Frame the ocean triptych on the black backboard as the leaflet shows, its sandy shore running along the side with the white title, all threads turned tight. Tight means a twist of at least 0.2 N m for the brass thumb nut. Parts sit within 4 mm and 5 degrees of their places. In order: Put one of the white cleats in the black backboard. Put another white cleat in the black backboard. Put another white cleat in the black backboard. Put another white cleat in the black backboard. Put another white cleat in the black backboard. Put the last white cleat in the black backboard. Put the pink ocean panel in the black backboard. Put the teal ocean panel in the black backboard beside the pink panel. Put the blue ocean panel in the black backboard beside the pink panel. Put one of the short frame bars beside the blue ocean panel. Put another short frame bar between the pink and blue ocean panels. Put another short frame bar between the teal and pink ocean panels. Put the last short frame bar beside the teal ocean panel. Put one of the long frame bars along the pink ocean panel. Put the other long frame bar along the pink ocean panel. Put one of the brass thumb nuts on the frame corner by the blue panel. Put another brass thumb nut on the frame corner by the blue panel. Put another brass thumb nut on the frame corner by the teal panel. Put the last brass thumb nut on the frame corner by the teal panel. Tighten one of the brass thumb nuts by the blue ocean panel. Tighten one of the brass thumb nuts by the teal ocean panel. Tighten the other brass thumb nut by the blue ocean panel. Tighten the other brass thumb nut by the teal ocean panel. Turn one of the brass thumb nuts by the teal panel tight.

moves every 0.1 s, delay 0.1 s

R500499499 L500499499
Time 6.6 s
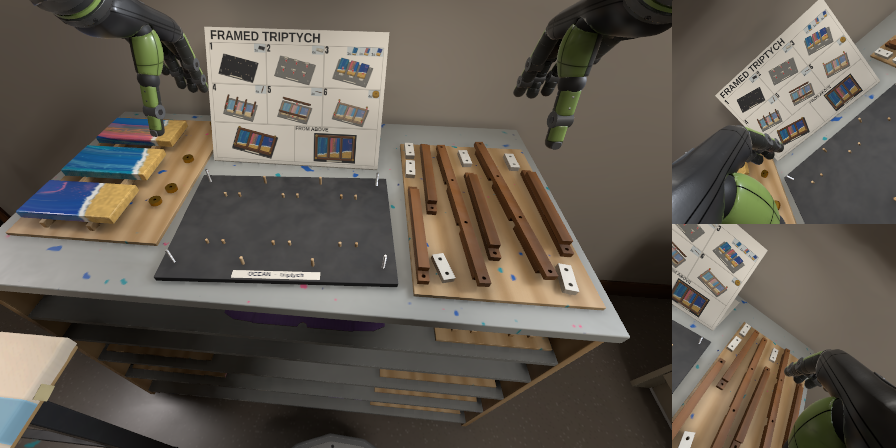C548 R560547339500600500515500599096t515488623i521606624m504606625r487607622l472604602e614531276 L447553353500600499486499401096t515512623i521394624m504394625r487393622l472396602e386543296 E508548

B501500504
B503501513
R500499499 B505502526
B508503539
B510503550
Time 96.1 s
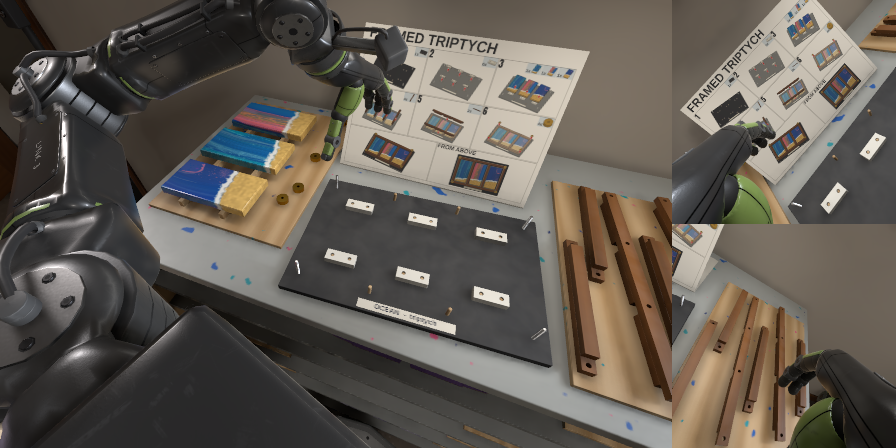C550 R615573277500600500560500580066t515506624i524587625m506587626r490540566l479539560e623548188 L507573358500600500440500420096t516533611i521374612m504376614r487379613l471384593e420551340 E537550

Lt500502497r500493494l499495494
Lm500497497l499498498
L496501504t500499500i500501500m500501500r500500499l500500501
L488505517501498500500t500499501i500501501m500501501
L480509531501496499500m500501500r500503502l501502502
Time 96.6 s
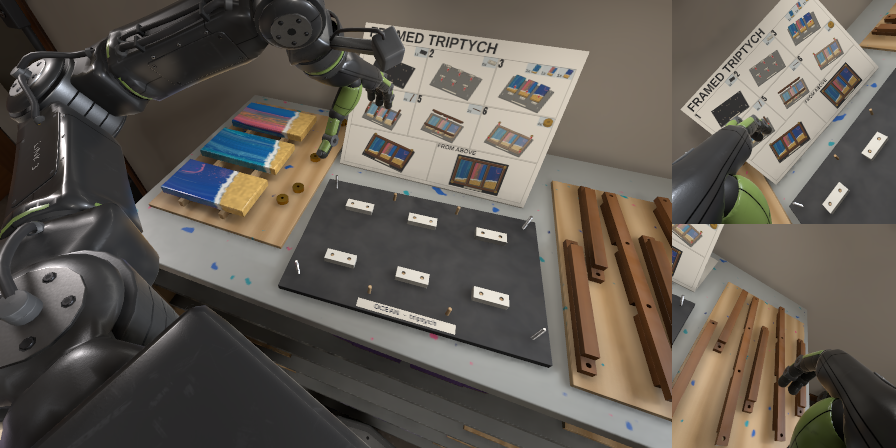C550 R615573277500600500560500580066t515506624i524587625m506587626r490540566l479539560e623548188 L506574359500600500440500420096t515536607i521371607m504370609r487370605l469376584e419551340 E537550

L474513541502496499500t500496503i500502501m500501500
L471515547502495499500t500497504i500504504m500504504r500503503l501502503
L471516548502495499500t500496503i500502501m500501501
L470516548503495498500t500501500i500500501m500501502l500499500
L470515548503495498500t500498501i500501500m500501500r500502502l501502502
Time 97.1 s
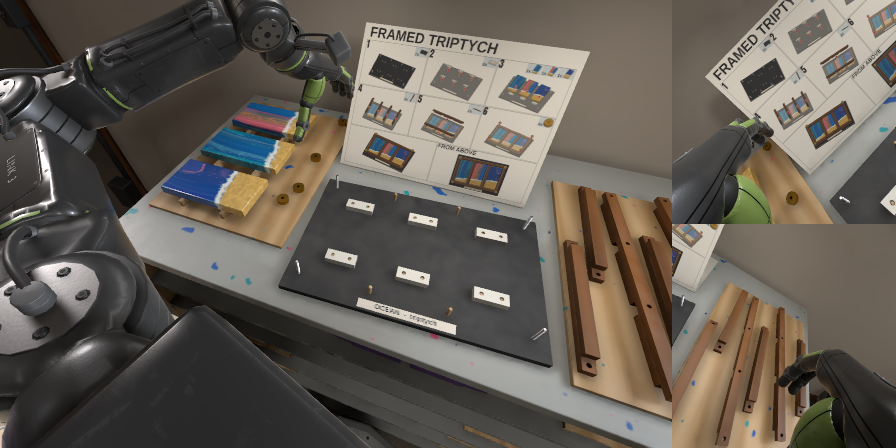C550 R615573277500600500560500580066t515506624i524587625m506587626r490540566l479539560e623548188 L492582384502600503447503415096t515532611i521374610m504373611r487374608l470378587e411554334 E537550

L470515547503495499500t500495503i500504502m500503501r500504504l501504504
L471515547503495499500t500497502i500504504m500505504l501503503
L471515547502495499500t500497502i500502503r500504503l500502502
L471515548502495499500i500502502
L472515548503495499500t500499501i500505504m500504504r500504502l500501501e510502508
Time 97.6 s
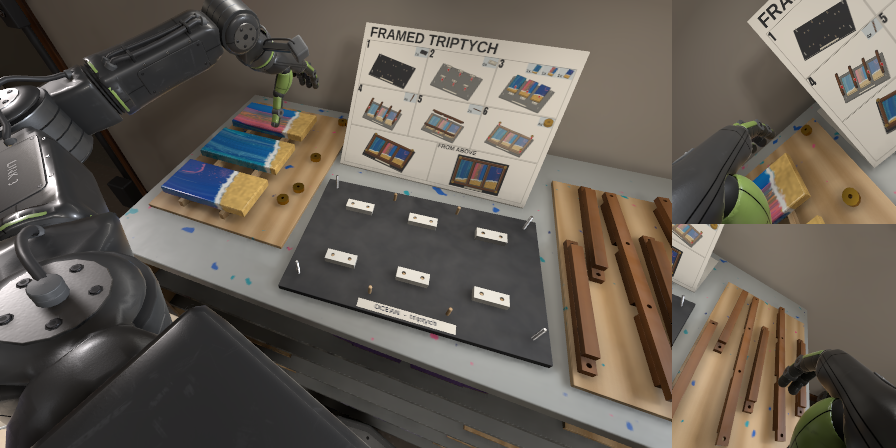C550 R615573277500600500560500580066t515506624i524587625m506587626r490540566l479539560e623548188 L476591410503600506455507411096t515528613i521377613m504377615r488378612l472384593e409556332 E537550

L472514547503495499500t500499501i500505504m500504503
L473513545503495499500i500505504m500505504r500503503l500502501
L477513539503495499500i500503501m500502500r500502502
L482510532503496499500t500492504i500506502m500504501r500502502l500501501
L486506524t500498502i500501501m500502501
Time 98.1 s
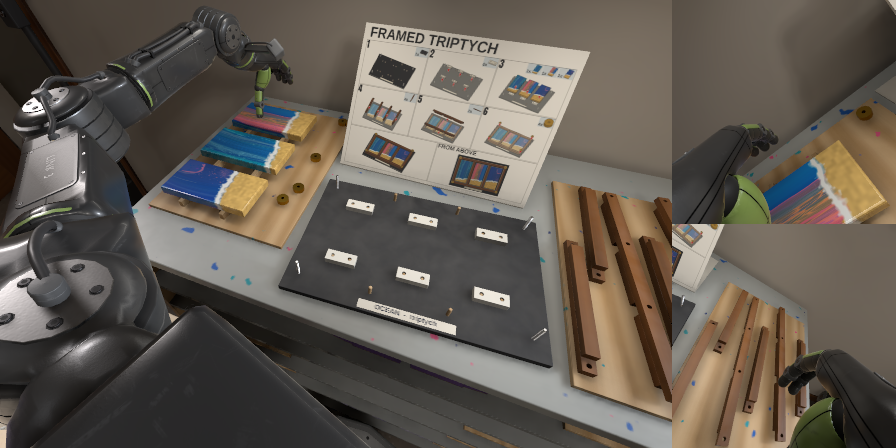C550 R615573276500600500560500580066t515506624i524587625m506587626r490540566l479539560e623548187 L461600434504599511464512408096t515526615i521384618m504383618r488383616l472388597e417558338 E537550

L491503516501498500500t500496503i500498499m500499500
L497500507t500494503i500503502m500501501
Lt500500501i501500500m500500501
L501498498501500500500t500498501i500502501m500501501
Lt500503498i500498499
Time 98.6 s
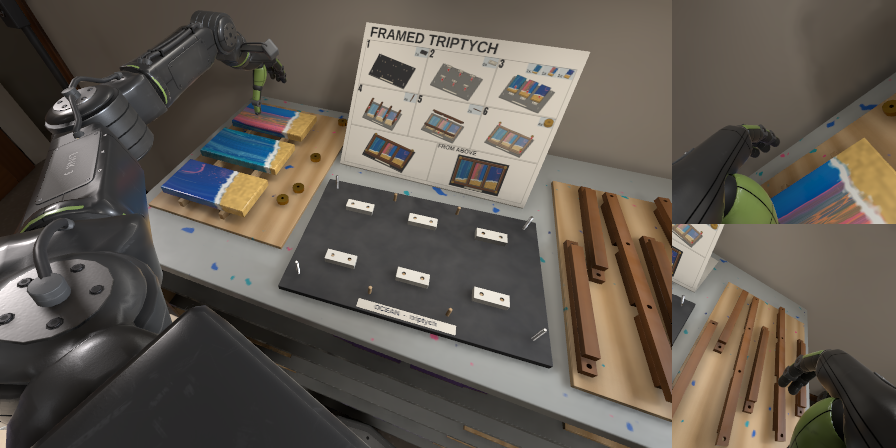C550 R615573276500600500560500580066t515506624i524587625m506587626r490540566l479539560e623548187 L457601441504599512466513407096t515520619i521386619m504384620r488384616l472386596e423560341 E537550

hold
Lt500502499
L501498499
L502497499
L503497498
